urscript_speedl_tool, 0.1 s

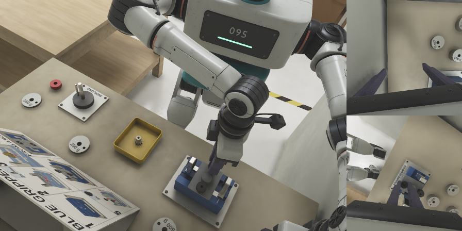R 169 606 320, 0 100 0, -16 0 -99, 25. L 284 603 94, 0 100 0, -94 0 34, 128. Camera 702, 8 79 61, 99 -10 0

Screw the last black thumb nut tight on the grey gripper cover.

speedl(in_tool([0.000, 0.000, 0.000, 0.00, 0.00, 0.00]), a=5) # right
rq_move(176) # right
speedl(in_tool([0.000, 0.000, 0.000, 0.00, 0.00, 0.00]), a=5) # left
rq_move(0) # left
